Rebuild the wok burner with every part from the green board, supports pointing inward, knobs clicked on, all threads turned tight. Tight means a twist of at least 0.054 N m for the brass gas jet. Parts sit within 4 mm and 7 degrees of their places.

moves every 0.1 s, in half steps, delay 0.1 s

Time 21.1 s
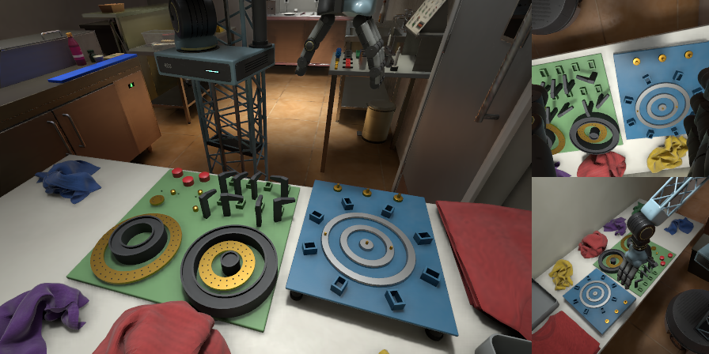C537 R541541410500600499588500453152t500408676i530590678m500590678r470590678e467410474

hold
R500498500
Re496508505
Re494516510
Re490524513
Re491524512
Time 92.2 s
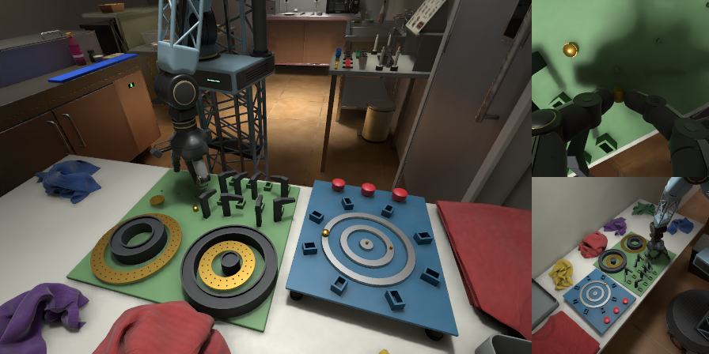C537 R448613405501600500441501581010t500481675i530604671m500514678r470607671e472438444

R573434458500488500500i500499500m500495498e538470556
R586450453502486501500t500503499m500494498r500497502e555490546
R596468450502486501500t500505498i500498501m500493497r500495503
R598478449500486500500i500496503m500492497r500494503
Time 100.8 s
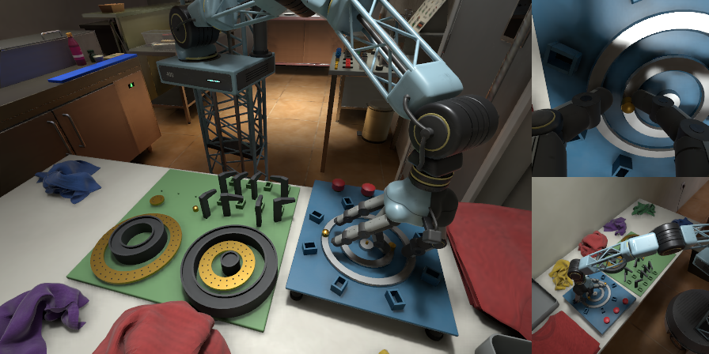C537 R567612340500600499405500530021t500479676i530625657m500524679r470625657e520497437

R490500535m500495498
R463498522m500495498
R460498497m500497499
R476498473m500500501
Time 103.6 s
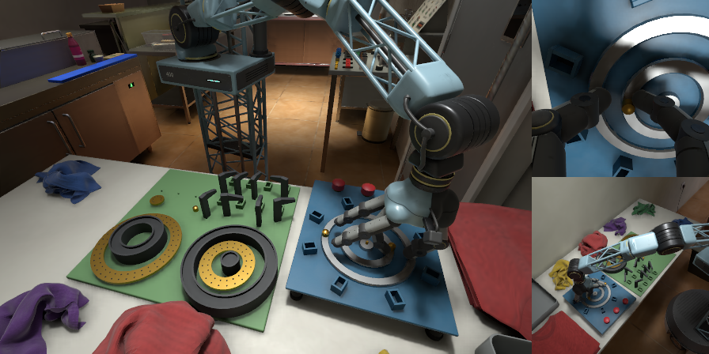C537 R567612339500600499405501530022t500478676i530625657m500524679r470625657e519498435

R513502544m500492498
R490500535m500490497
R463498522
R461500500
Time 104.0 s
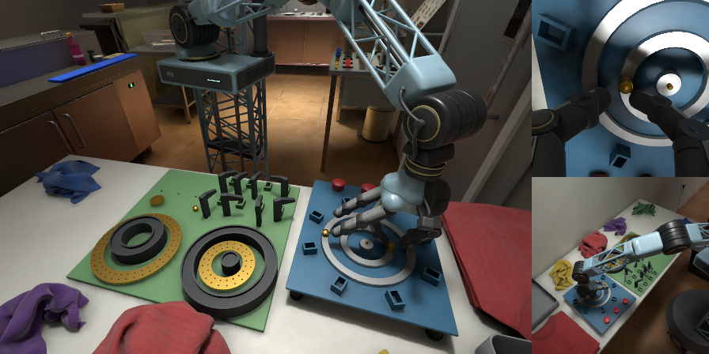C537 R565612346501600499405501530015t500478676i530625657m500516677r470625657e521491440

R477498476m500503501
R485500462t500501500m500505502
R485500457
R503498465t500505499
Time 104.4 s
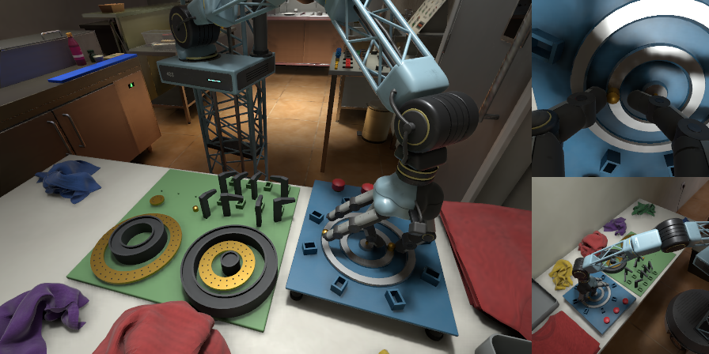C537 R562612340501600499404501529022t500473677i530625657m500519678r470625657e519494436

R532500478t500506499m500501500
R541500506t500503499
R526500528t500501500
R515498538t500498500
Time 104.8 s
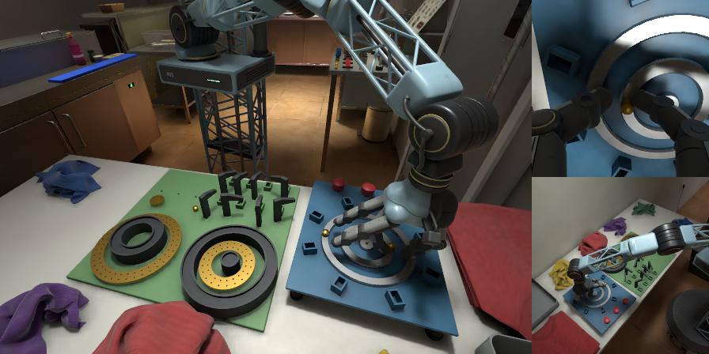C537 R567612339500600499405500530021t500479675i530625657m500524679r470625657e520498436

R511500541m500495499
R488500534m500494498
R463498522m500494498
R460500497m500497499
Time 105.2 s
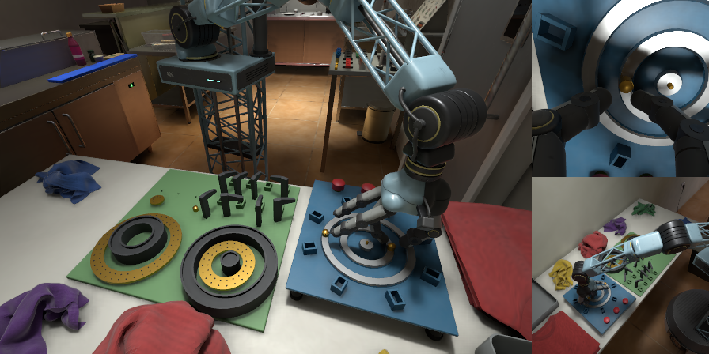C537 R565612346501600499405501530018t500478675i530625657m500519678r470625657e521491440

R478498474m500501500
R485500462
R482502458t500502500
R505500465t500504499
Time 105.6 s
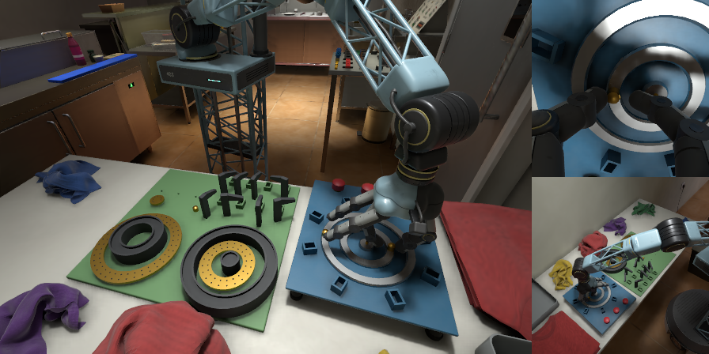C537 R562612340501600499404501529023t500474677i530625657m500520678r470625657e518494436

R532500478t500505499
R539500505
R522500526t500501500
R515498538m500497500
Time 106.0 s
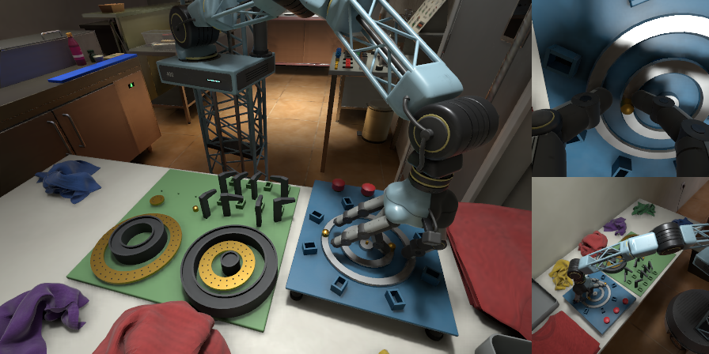C537 R567612339500600499405500530021t500479675i530625657m500524678r470625657e519498435

R512500539
R488500534m500494499
R463498522t500498501m500494499
R460498499m500497499
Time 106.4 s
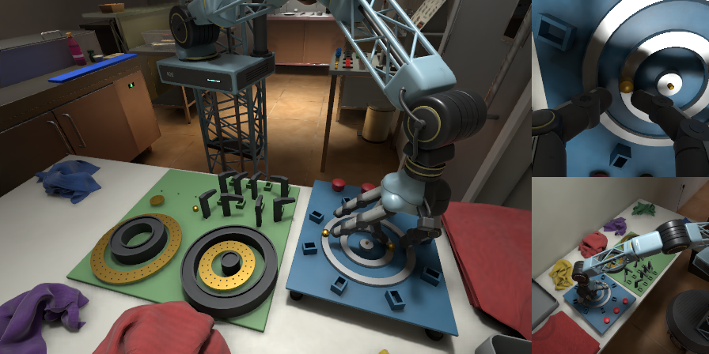C537 R565612346501600499405501530018t500478676i530625657m500520678r470625657e521491440

R476498473t500499500m500500499
R485502462m500501500
R485502457
R507500466t500505499
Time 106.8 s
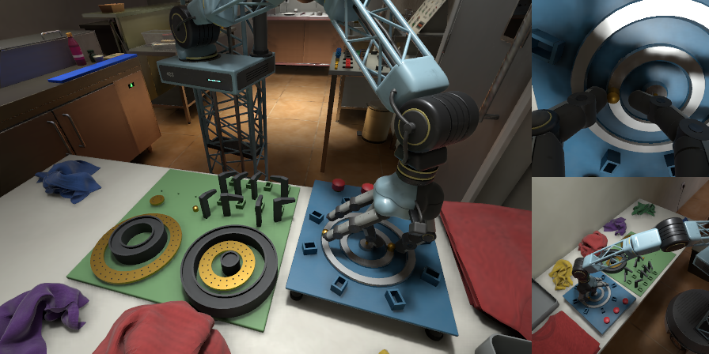C537 R562612340501600499404501529022t500474677i530625657m500520678r470625657e518493436

R530500478t500506498
R539502505t500502499
R524500527
R517498539e520474530
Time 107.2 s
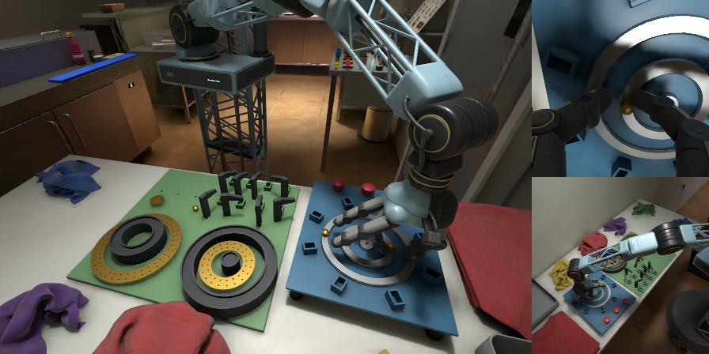C537 R567612339500600499405500530021t500479675i530625657m500523679r470625657e519498435

R511498541t500498501m500496499e522474530
R488500534t500499501m500494498e511464526
R463498522m500494498
R460500499m500497499
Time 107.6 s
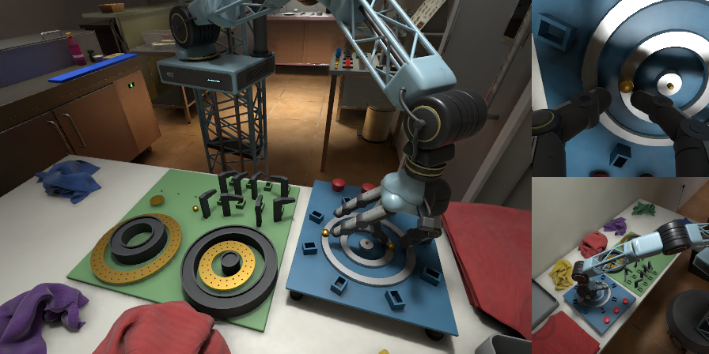C537 R565612346501600499405501530018t500478676i530625657m500519678r470625657e521491440

R481498477502496501500m500500501
R504502474503482508500m500501501
R513502477503466514500
R513504490502446512500m500501500
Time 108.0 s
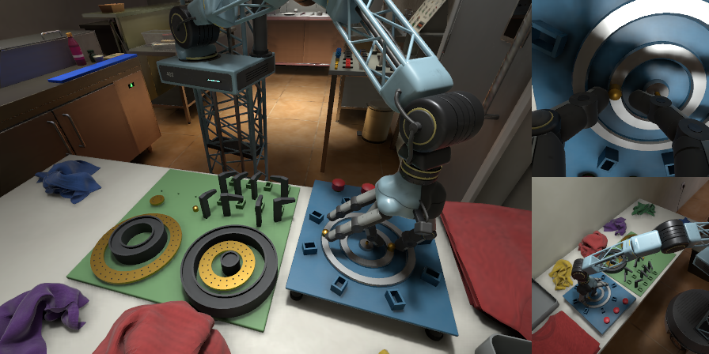C537 R564612342496600501402496518020t500476676i530625657m500520678r470625656e520497437

R505504498500436504500t500502499
R500504500500440500500
R499502502498452499500
R500502500498472499500
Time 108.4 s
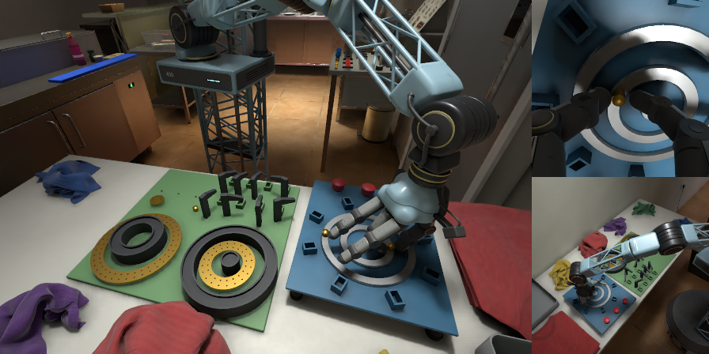C537 R565613341494600499403494477019t500478676i530625657m500520678r470625656e519497436

R499500502500490500500t500499500
hold
hold
R500498500t500501501m500498500
R498498499499500502500t500504501m500495500
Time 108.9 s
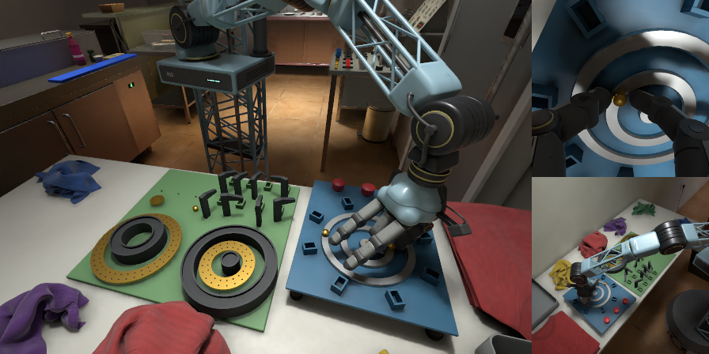C537 R565613342494600498404494473019t500478676i530625657m500520678r470625656e519497436

Rm500495500
R500500500t500506500m500494500
R500500500500504500500t500502499m500498499
R500500500500508500500t500509496i500497503m500485494r500496503
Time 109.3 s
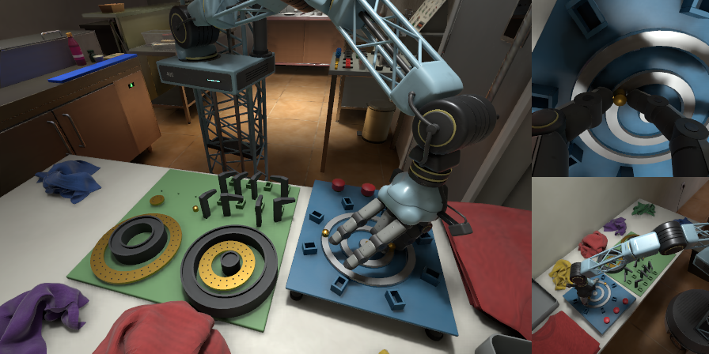C537 R565613341493600498404493473013t500481677i530625657m500517679r470625656e520497436

R500500500500516500500t500517492i500493506m500473486r500493506
R500500500500524500500t500523489i500493506m500465481r500492506
R501498498498534499500i500492506r500492506
R499498497498542499500i500492506r500492506
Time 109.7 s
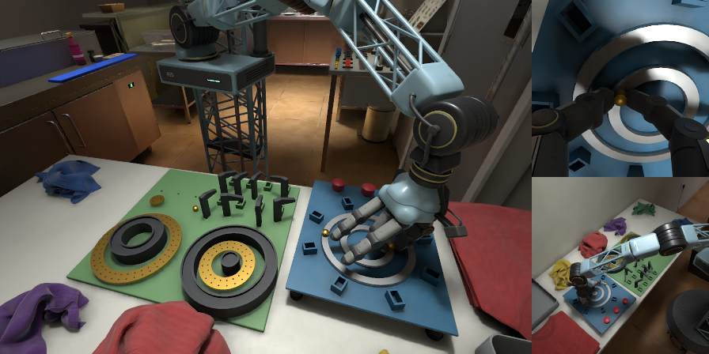C537 R565613342493600499401493489009t500483675i530617663m500515678r470616663e520498436

R498498499500548500500i500492506r500492505
R498498499500550500500i500492505r500492505
R498498499500552500500i500492505r500492505
R498498499500554500500i500493504r500493504
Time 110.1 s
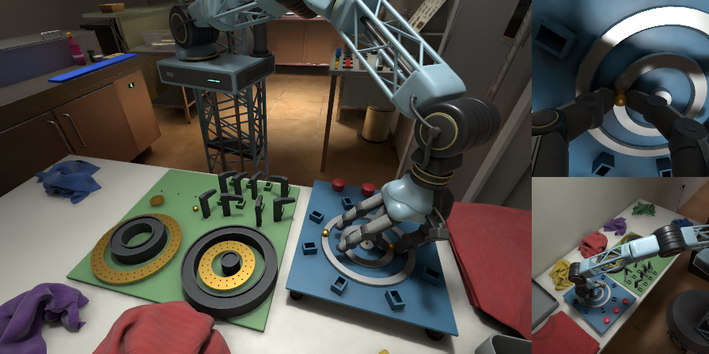C537 R565613342493600501403493523009t500483675i530607670m500515678r470607669e521500436

R499498497500554500500i500493504r500493504
R497498497499552502500i500494503r500493504
R497498497499552502500
R495498496500552500500i500496502r500494503
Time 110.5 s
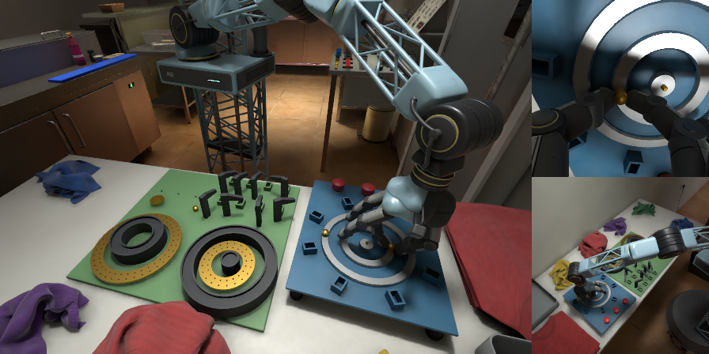C537 R565613342494600504418493557008t500483675i530600674m500515678r470599674e522503436

R496498499500548500500
R498498499500540500500i500496501m500466481
R499498502500524500500
hold
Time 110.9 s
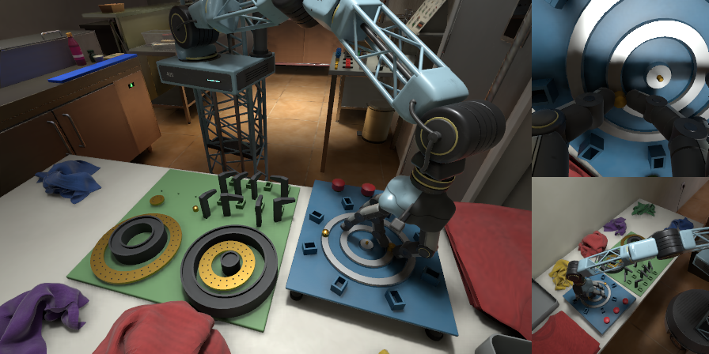C537 R565613341494600506436492576009t500483675i530595676m500515678r470595676e521504435

hold
R501498503499502497500t500517493m500473486
R501496503t500506498m500490496
Rt500499500m500501500
hold
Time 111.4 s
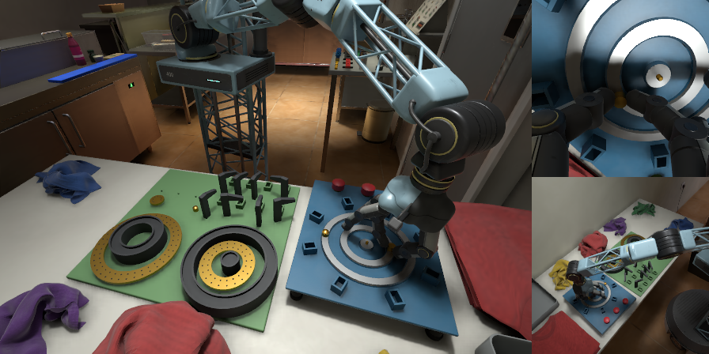C537 R565613341495600505436493577011t500482676i530595676m500516679r470595676e521504436

R501494503t500499500m500501500
R499492502
R499488502t500498499m500503499
R497480501t500493499i500510495m500507499r500510495
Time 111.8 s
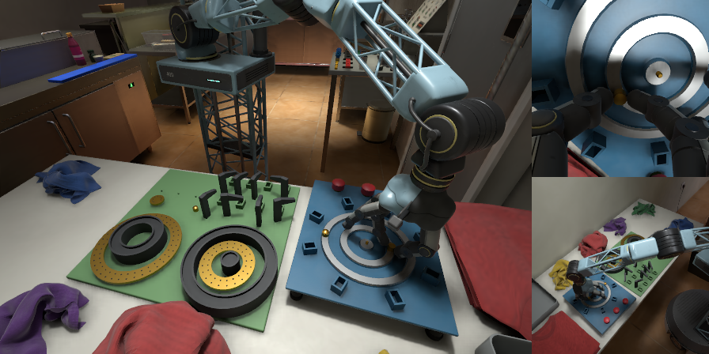C537 R565612341495600505437493577014t500480676i530595676m500517679r470595676e521503436

R493464501500496500500t500488500i500516491m500510500r500517491
R483452506500490500500t500490500i500521487m500509500r500517490
R452450517500474500500t500495500i500518489r500516489e498426527
R423454530498456499500i500513491r500513490
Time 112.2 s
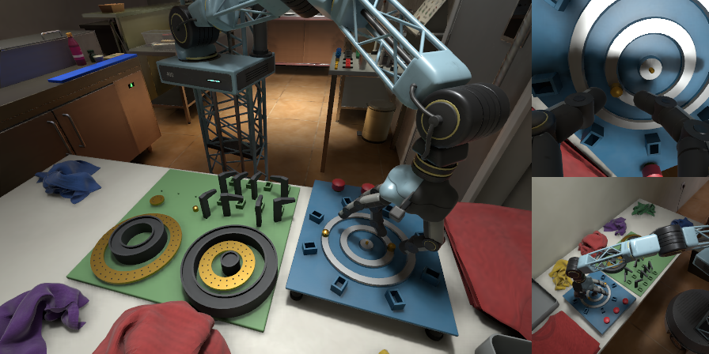C537 R563605342495600505433493574034t500470675i530613665m500527678r470611667e521493439

R403464539498444499500i500508494r500510493
R397470543501440498500r500506495
R391478540500438500500i500502498r500503498
R393480541500438500500
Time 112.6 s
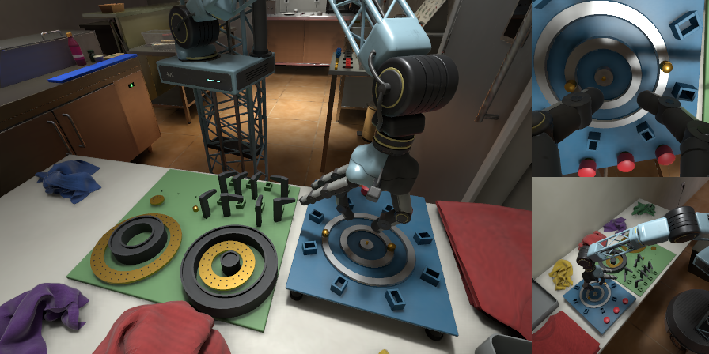C537 R543598350496600502410495543036t500470675i530624657m500529678r470623658e514470445

R392482543500438500500r500501499
R391484540500440500500
R391490540503440499500t500500501
R392490543503438499500
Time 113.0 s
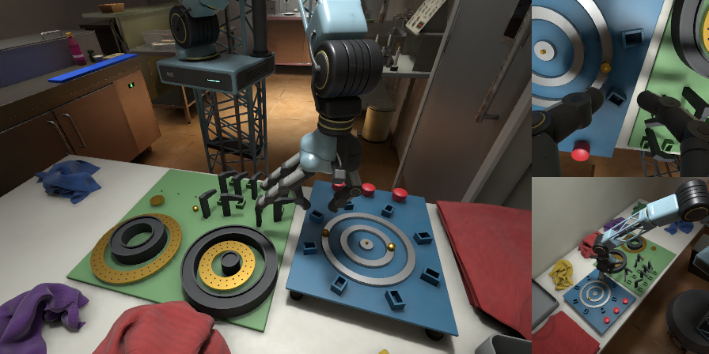C537 R521595358496600499400496500036t500470675i530624657m500529678r470624657e500453447

R390492542503438499500
R391494540500438500500
R391498540501438498500
R393500541503438499500
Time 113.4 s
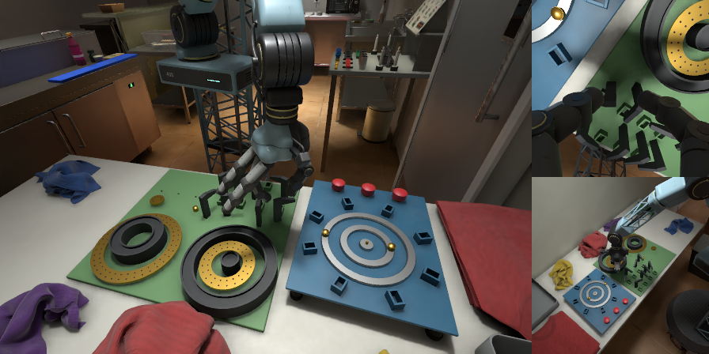C537 R499594367497600498410497457036t500469676i530624657m500529678r470625657e483441447

R391502540503440499500
R391506540503440499500
R391512540503438499500
R391516540503438499500
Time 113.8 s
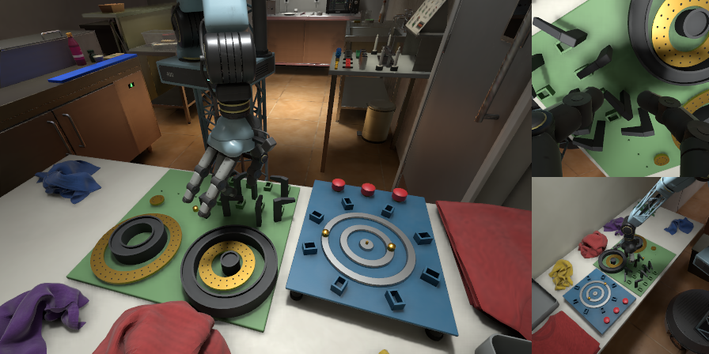C537 R477595375499600498437498422036t500469676i530624657m500529678r470625657e464434446

R396522540503440499500
R398530539503442499500
R404546535502446501500
R414560532502452501500
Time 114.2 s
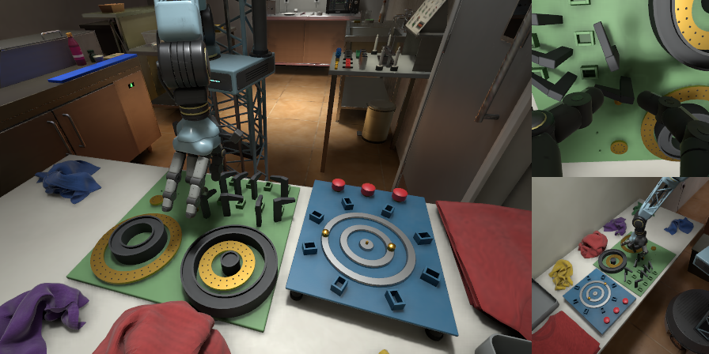C537 R456600383500600499475499403036t500469676i530624657m500529678r470625657e447433443

R441568524502466501500
R470566511500482500500
R490552503500494500500
R499536502
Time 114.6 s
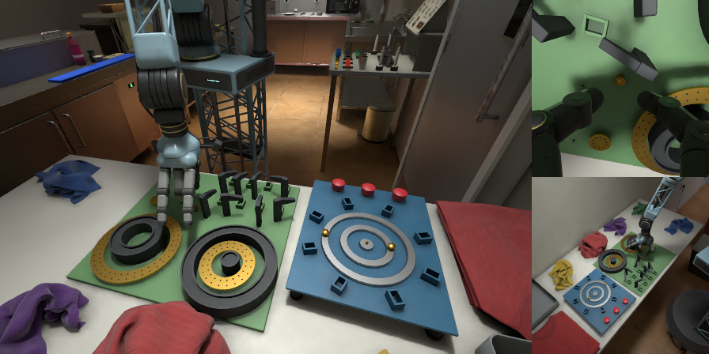C537 R446614387500600500496500400036t500469676i530624657m500529678r470625657e440440434

R500518500
R500510500
R500504500
hold
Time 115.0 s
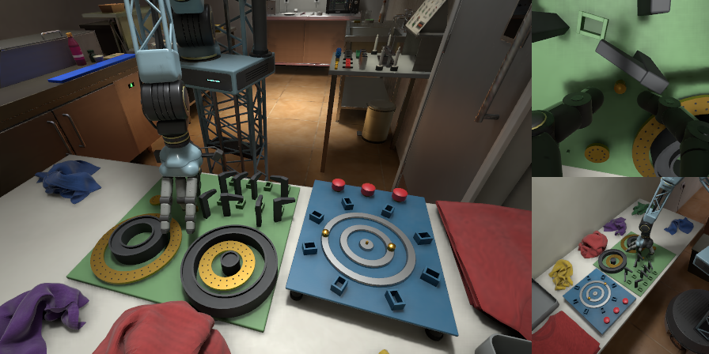C537 R446618387500600500496500400036t500469676i530624657m500529678r470625657e440442432

hold
hold
R498508499t500504500m500497500
R497516501t500506500m500495500
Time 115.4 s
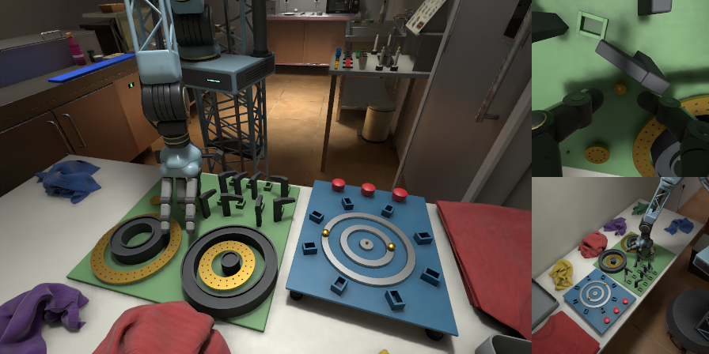C537 R445618387500600500496500400035t500470676i530624657m500528678r470625657e441442432

R497524501t500506500m500495500
R497528501t500506500m500495500
R498526499t500506500m500495500
R500518500t500506500m500495500
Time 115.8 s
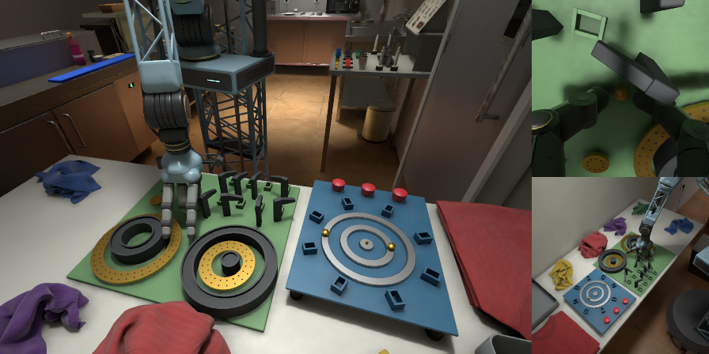C537 R445623387500600500496500400021t500477676i530624657m500522678r470625657e441446428

R500508500t500506500m500495500
Rt500506500m500495500
R500506496t500506500m500495500
Rt500506500m500495500
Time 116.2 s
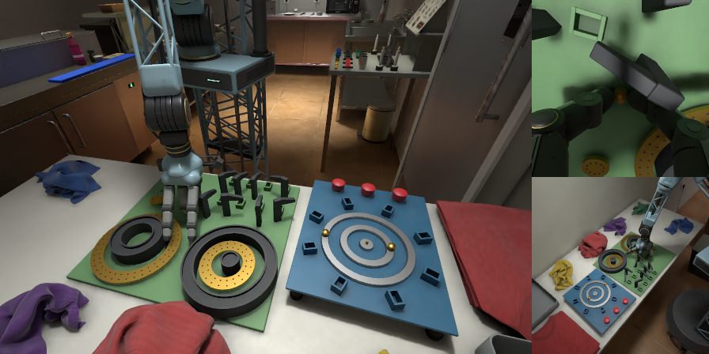C537 R445624387500600501496501400012t500482676i530624657m500517678r470625657e441447428

Rt500503499m500496499r500499501
R500508496t500505497i500495504m500492496r500495505
Rt500507496i500493506m500490495r500493506
R500506496t500507497i500492506r500493506
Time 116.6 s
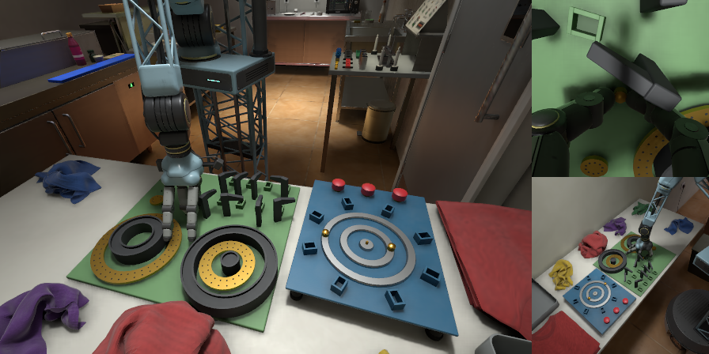C537 R445624387500600501496501400010t500482676i530621660m500515677r470621660e441447428

R500498496t500508498i500492506m500491497r500492506
R501486498i500492506r500492506
R503462499i500492505r500492506
R505436498i500492505r500492505
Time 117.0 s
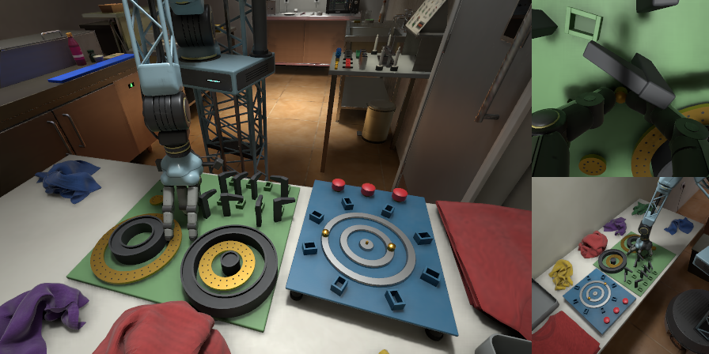C537 R445621386500600500496500400010t500483676i530611667m500516678r470612668e440445430

R516412493500502500500t500506498i500492505m500491497r500492505
R532402489t500504498i500492504m500494498r500496502
R551402481500504500500t500505498i500494503m500493498r500497501
R566412475500506500500m500492497r500498501
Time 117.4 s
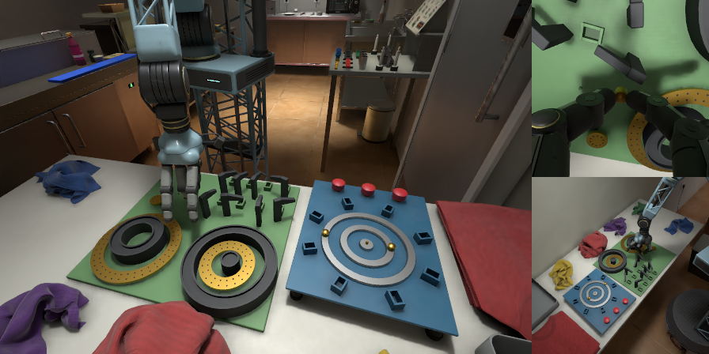C537 R451602384500600500494500400010t500483676i530601673m500516678r470604672e443433442

R577424469502506501500t500506498i500497502m500491497r500496502
R584434467502506501500t500507497i500496502m500490496r500494503
R591446466500506500500t500506498i500496502m500491497
R597454463500506500500i500499501m500492497
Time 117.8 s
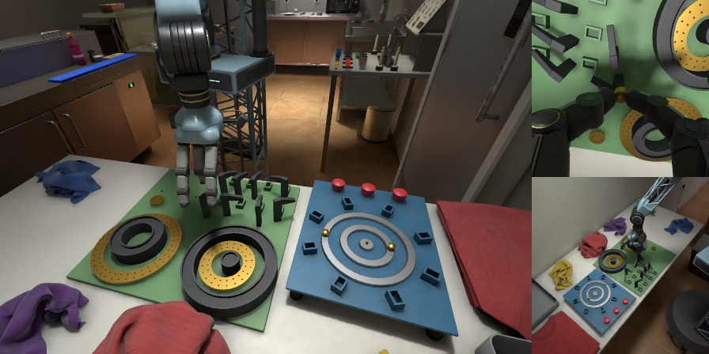C537 R468588378500600500490500401010t500483676i530597675m500516678r470599675e451429448

R602462461500506500500t500505498i500502499m500493497r500501500
R604470460500506500500m500492497
R604478460500508500500t500506498i500501500m500491497r500499500
R604484462501508498500t500507497i500498501m500490496
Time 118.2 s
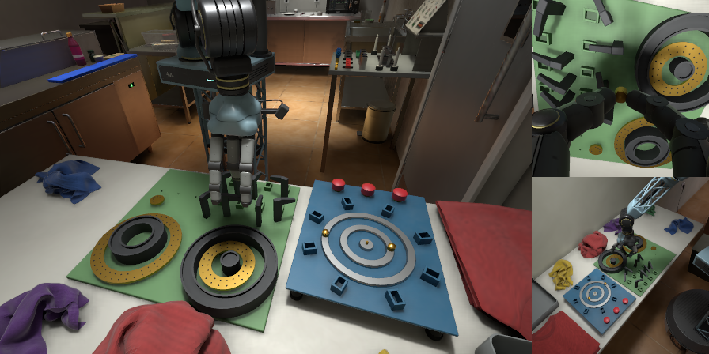C537 R489581369499600500485500401010t500483676i530599674m500516678r470599675e462432448

R604490460499508497500t500506498m500491497r500498501
R604496460498506499500i500497501m500492497r500499501
R607502459498506499500t500505498i500499500m500493498r500499500e565544479
R606510461500506500500i500502499m500492497r500501499
